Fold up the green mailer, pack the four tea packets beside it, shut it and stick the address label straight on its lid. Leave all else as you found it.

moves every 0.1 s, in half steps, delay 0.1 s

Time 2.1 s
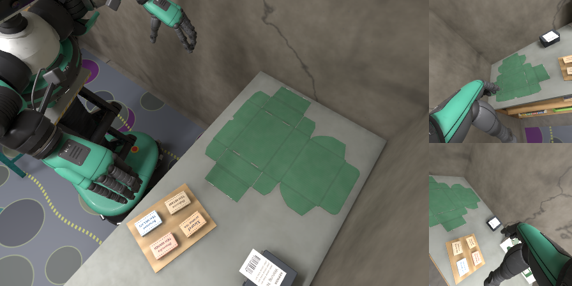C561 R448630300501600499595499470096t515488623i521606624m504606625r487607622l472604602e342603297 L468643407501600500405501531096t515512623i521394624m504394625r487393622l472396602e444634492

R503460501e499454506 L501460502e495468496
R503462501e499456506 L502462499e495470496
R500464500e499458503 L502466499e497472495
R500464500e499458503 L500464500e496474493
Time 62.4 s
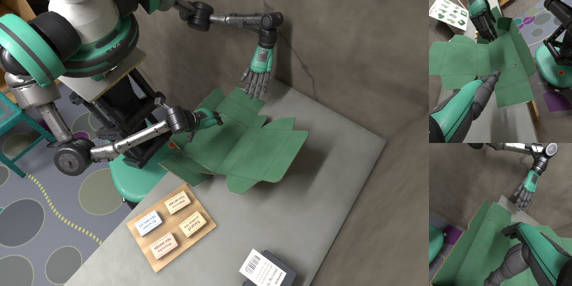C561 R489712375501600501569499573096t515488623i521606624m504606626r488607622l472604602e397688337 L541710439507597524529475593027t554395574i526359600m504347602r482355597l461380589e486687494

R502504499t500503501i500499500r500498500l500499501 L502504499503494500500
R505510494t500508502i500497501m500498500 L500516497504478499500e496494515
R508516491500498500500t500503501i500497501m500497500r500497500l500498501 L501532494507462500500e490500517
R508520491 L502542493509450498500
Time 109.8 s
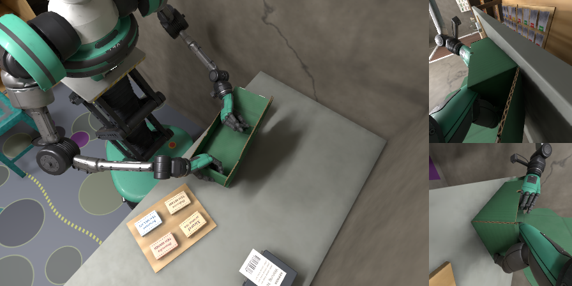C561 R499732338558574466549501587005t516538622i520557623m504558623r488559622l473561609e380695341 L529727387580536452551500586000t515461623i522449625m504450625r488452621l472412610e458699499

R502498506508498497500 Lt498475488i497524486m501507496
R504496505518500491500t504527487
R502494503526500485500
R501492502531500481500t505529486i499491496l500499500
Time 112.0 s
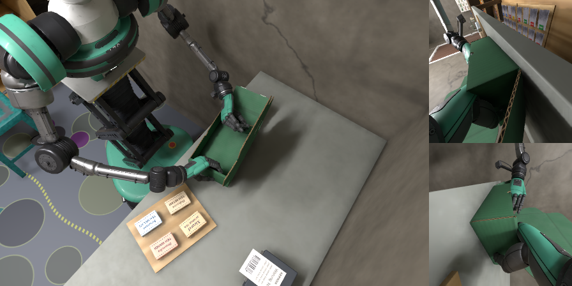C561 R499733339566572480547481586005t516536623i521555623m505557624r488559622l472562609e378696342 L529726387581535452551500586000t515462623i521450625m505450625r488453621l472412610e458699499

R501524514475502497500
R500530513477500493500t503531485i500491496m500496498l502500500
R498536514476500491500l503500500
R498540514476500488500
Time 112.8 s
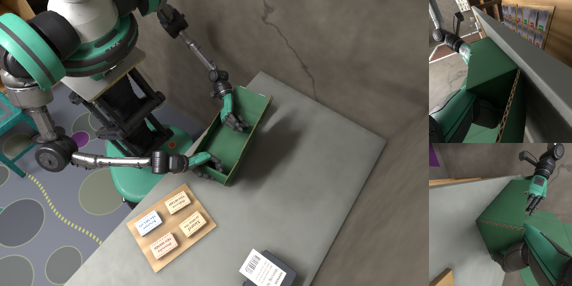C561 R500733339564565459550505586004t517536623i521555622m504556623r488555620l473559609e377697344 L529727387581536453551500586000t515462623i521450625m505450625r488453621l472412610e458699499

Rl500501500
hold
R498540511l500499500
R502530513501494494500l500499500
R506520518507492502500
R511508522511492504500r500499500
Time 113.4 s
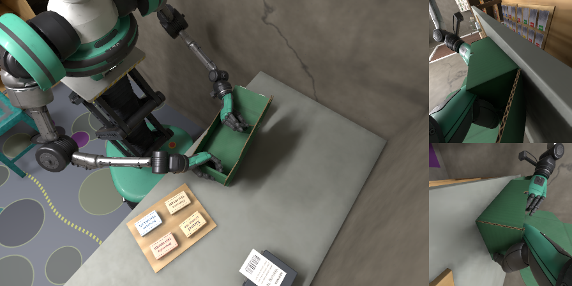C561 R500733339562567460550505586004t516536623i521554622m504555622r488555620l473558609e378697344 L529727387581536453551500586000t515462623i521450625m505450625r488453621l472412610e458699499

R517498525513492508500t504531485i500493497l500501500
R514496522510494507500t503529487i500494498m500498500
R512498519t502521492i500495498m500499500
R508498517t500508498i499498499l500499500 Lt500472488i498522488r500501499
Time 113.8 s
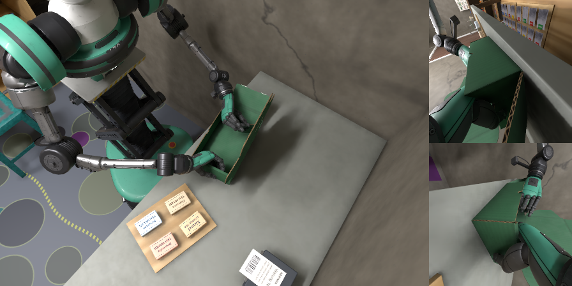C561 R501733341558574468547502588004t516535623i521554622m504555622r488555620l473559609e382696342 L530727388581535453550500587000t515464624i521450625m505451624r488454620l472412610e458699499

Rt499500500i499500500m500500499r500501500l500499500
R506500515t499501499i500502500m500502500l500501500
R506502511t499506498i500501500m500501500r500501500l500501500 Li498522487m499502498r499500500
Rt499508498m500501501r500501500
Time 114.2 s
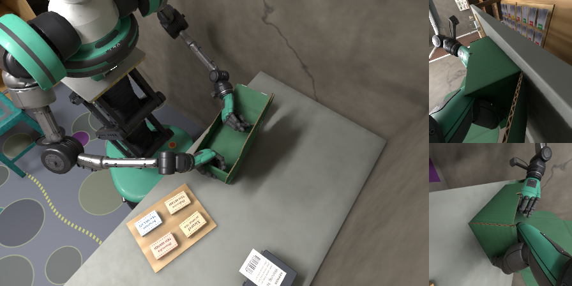C561 R502732343559574468546501589014t517526625i520555623m504555622r488555620l473558609e383696342 L530727388581535453550500587000t515464624i521450625m505451624r488454620l472412610e457700499

R504504505t499507498i500503500m500504500r500504500l500504500
R503504508t498502498i500513502m500510502r500512501l500509500 Lm501504498
Rt498506498m500507502r500508501
R503502508t497503498i501518502m500510502r500511501l500510500
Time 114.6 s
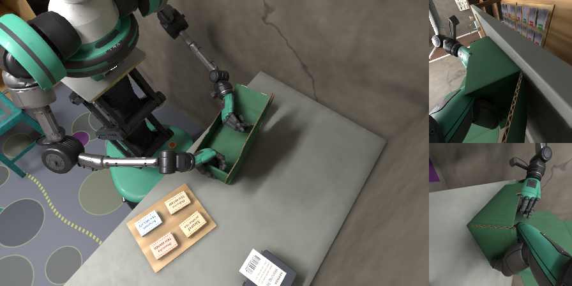C561 R503732344559574468546501589023t517522625i521560623m504559623r488560620l473563609e383696343 L530727388581535453550500587000t515463623i521450625m504451624r487454620l471412610e457700499

Rt497503498i501516501m500508501r500508501l500508500 Lm500503499
R504502505m500507501
Rt497505499i500501501m500505501r500503500
Rt498504500i500498501m500501501
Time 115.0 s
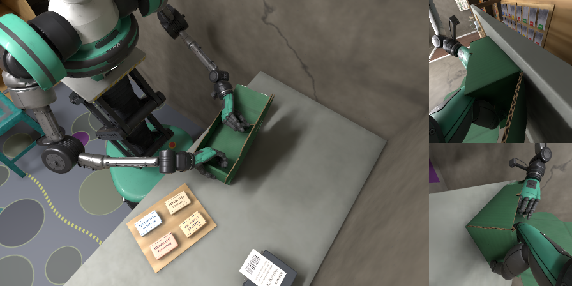C561 R503732344559574469546500589042t516519624i521580625m504570625r488571622l473574609e383696343 L530727387581535453550500587000t515463623i521450625m505451625r487454620l471412610e458699499

R502502503501500502500t499502500i499495500
Ri500499499r500499500l500499500
Rt500511499i500496499m500497499r500498500l500497500
Rt501522496i500491499m500495498
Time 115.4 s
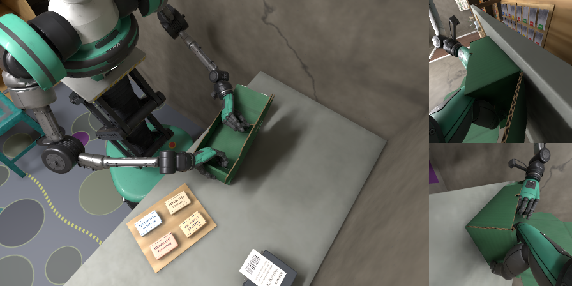C561 R503732344559575470546500589043t516517624i521578626m504572626r488572621l473574609e383696343 L530727387581535453550500587000t515463623i521450625m505451625r487454620l471412610e458699499

R503502498t502533491i499485498m500492497
R505502496t503538487i499484497m500492497r500499500
R506502498499500498500t502538486i500486497m500492498
R506502501t502534486i500490497m500493499r500495500l500495500 Lt499471487i498523487m500503498r501502499
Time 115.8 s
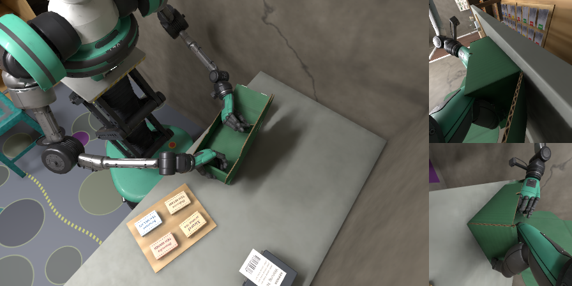C561 R502733343559575469546500589024t517527623i520566624m504564623r488570621l473572609e383696342 L530727387581535453550500587000t515463624i521450624m505451625r487454620l471412610e458699499

R505500504t501531487i500492498m500494499r500494500l500494500
R506500505i500493498m500494499r500493500l500493500
R505500504t501528488m500495499r500495500l500495500
R505500504t501527488i500495499m500494499r500495500l500496500
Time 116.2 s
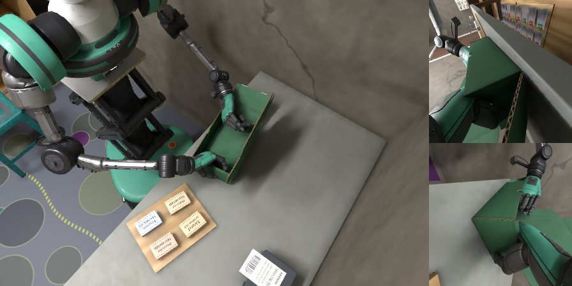C561 R503733340559574468546501589005t517537621i521557622m504557622r488564621l473566609e383695342 L530727388581535454550499587000t515464624i521450624m505451624r488454620l471412610e457699499

R506500501502500499500r500497500
R506500498
R508500497m501493497
R506500495m501492496
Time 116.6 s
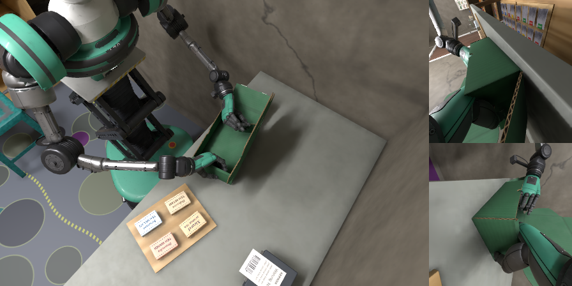C561 R503733340560574469546500589004t517539622i521558623m504558624r488560621l473562609e383695341 L530727388581535454550499587000t515464624i521450624m505451624r488454620l472412610e457700499

R502502493
R497502490
R494500485502500499500t501527487i499491497m500488495r500497500l499497500
R491500482505500496500r500495498
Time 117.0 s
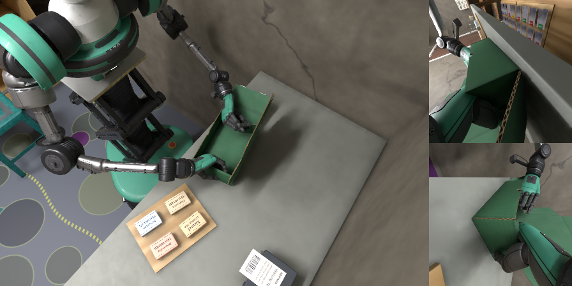C561 R503733338560574469546500589004t517540622i521559623m504559624r488560622l473562609e383695341 L530727388581536454550500587000t515463624i521450625m505451624r488454620l472412610e457700498

R495500484514500492500t500525488m501486494r501494498
R498498487525500486500 Lt501472487i498522487r501503499
R499494488532502483500t501526487i500491497l501497499
R499492488536502481500
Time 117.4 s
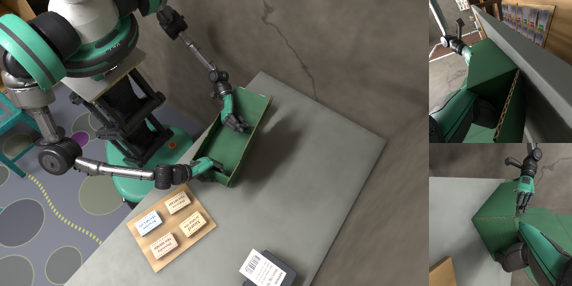C561 R501733336564574477545489589004t516539622i520558623m505558624r488560622l472562610e381695341 L529727387581536453550500587000t515462623i521450625m505450625r488453620l472412610e457700498

R499492488534500479500t501528486i500494498r500493497 Li498522488m500503499r501504498
R500492487532500479500t502529486i500496499
R500494490521502484500i500497499l499491498
R501492492t504530486i500498499l498490498
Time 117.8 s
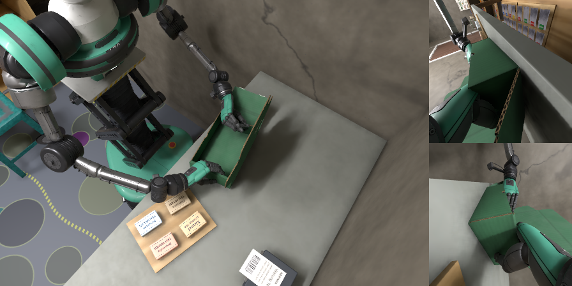C561 R501732336572570493542465583005t514537623i521556623m506558625r488563623l474569610e381697344 L529726387581536453550500587000t514462623i521450625m505450625r488453621l472412610e457700498

R502492493l498490498
R502492493507502492500t505530486m499487492 Lt502473488m500503498r501505497
Ri500499500m499486492l497490498
Rl497491499
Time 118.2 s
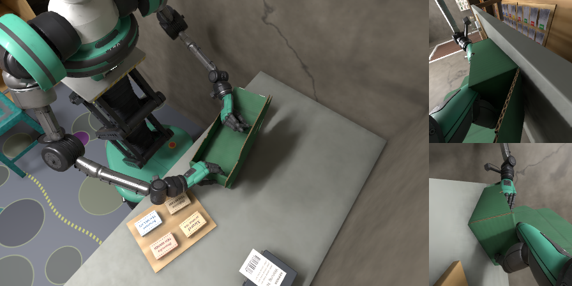C561 R501732336572569495542462583005t513537623i521556623m505558625r488563623l474570610e381698345 L529726387581535453550500587000t514462623i521450625m505450625r488453621l472412610e457700498

R502492493505502494500t506530486
R502494496495502496500
R503498498483502500500
R503500500477502502500
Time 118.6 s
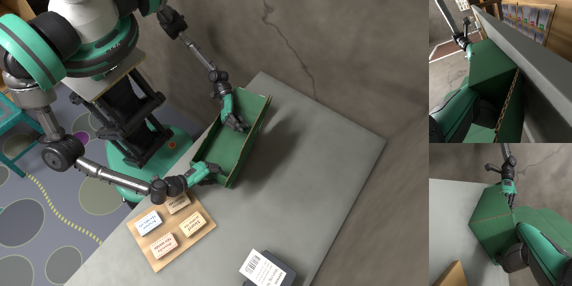C561 R501732336571570493542465584005t514537623i521556623m504558625r487563623l473570610e381697344 L529726387581535453550500587000t514463623i521450625m505450625r488453620l472412610e457700498

R502502503472502503500t506528487m501484491r501490496l498491499
R504506505470502503500
R503508508470502500500t504526488i500496499m501483490l498493499
R503510508471504495500
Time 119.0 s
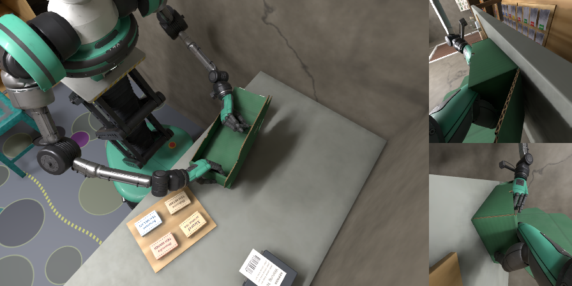C561 R501732335567571480543485589004t516539622i521558624m504559625r488561622l472564610e380695341 L529726387581536453550500586000t514463623i521450625m505450625r488453620l472412610e457700498

R502510506474504489500
R501512504475502487500t502528487r500495498l501497500
R501514504475502487500
R501514504482500486500
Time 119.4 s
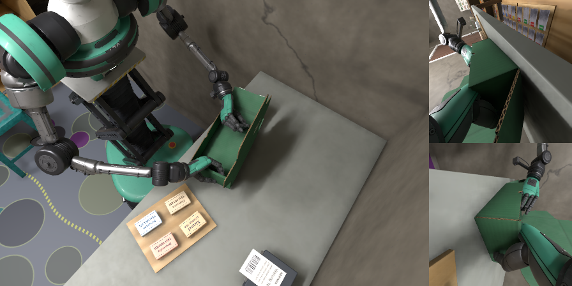C561 R501731336568566467544500590004t518538623i522557624m501556624r488557621l471558609e379695341 L529726387581536453550500586000t515462623i521450625m505450625r488453620l472412610e457700498

Lt503473487i498521488m500502499r501506497
Rt499528486m504485490r501497499l501501500
R502516503494498489500
hold
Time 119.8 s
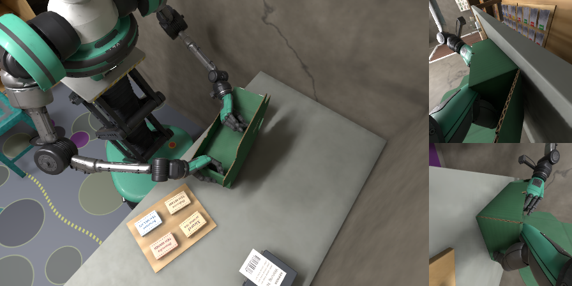C561 R501731336568564463544504589004t518538623i522558624m501556624r487557621l472557609e378696341 L529726387581535453550500586000t515462623i521450625m505450625r488454620l472412610e457700498

R500516503t498524488i499498499r500498499l500499500
R500522503t496519492i499500500m503488493r500499499
R501528502t495515494i499501500m503490494r500499500
R500532503t499515494i499496498m503497500l500501500
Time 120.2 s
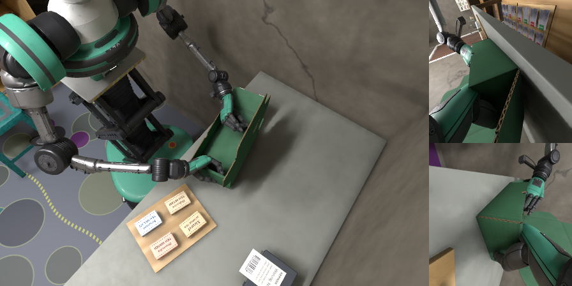C561 R501731336568564463545504589004t518538623i521558624m502556623r488557621l473557609e378696341 L529726387581536453550500586000t515462623i521450625m505450625r488454620l472412610e457700498

R500534503t499513495i500497499r500499500
R500538503t499512495i500498499m501497499
Rt498511496i500499499
R498538504t498510496
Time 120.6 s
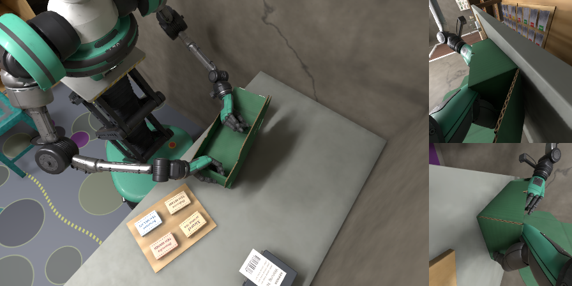C561 R502732336567564463545504589005t518538623i521559624m504558625r487558621l473558609e379696342 L529727387581537454550500587000t516462623i521450625m505450625r488455620l472412610e457700498

R497538502i500499500m500497499
Rt498509497r500499500
R497540502i500499500
hold
R497542502
Rt499509497
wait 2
R498534501494496489500t500517493i500495498m500495497r500497499l500499500 L499500496t500486495i499511495m500501500r501503499
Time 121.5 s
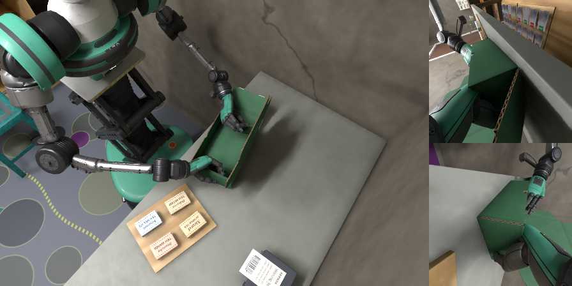C561 R502733336567564463546504589006t518537623i521559624m504558625r487558622l473558609e379696342 L529727387581537454550500587000t516462623i521450625m505450625r488455619l472412610e456700498

R498526501496498491500t501528487i500489496m500491496r501496498 L499498496t500501500i500501500m500501500r500501500
R500518503496498491500t502530485i500488495 L499496496i500499500m500499500r500499500
R501510502497498492500t502530485m501490496l500498500 L500492497i499500500
R501506502i499488495 L500476497l500499500
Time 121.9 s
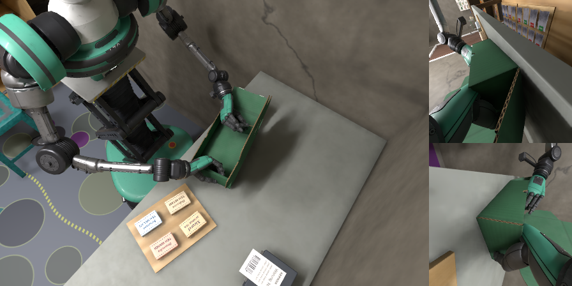C561 R502733336566566463546504589004t517539623i521558623m504558625r488557621l473558609e379696342 L529726387580537453550500586001t517465624i522448625m505449625r488455620l472412610e456700498

R501500502498498494500 L500460497t499499500i499500500m500499500r500499500
Rl500500499 L500448497t499506500i500492500m500492500r499493501l500494498
Rr500497499l500501500 L500444500t498504500i500490500m500493500r499495500l500496499
R496504501498502497500 L502452506500498507500t499509500i500488500m500489500r499487502l500492497e493506490
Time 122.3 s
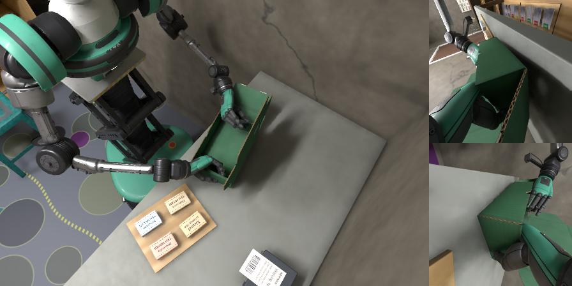C561 R502732336567565464545503589004t518540623i521558624m505557625r488557621l473556609e379696341 L529718387580535452551500586007t516467624i521445625m505445625r488451620l471408608e457700499

R493504500499504498500i499486495l500499500 L508462517504494519500t499503500i500496500m500495500l501497499e492508486
R482506499499512498500 L512462529505490534500t500507500i499494500m500492500r499486502l501495498e502504486
R468506497499522498500 L517456540508486547500t500503501i500497500r500490500e518500487
R463506498500524497500 L521452547508484554500t500504501i500495500m500494501r500494500l501496498
